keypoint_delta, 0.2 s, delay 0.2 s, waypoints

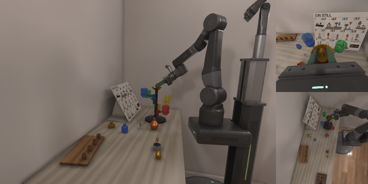R 150 174 1222, -83 56 4, 5 0 100, 32. Base. Camera 450, 0 18 98, 100 -2 0

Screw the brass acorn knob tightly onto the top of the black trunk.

R514470488500502484502501520 B500500500
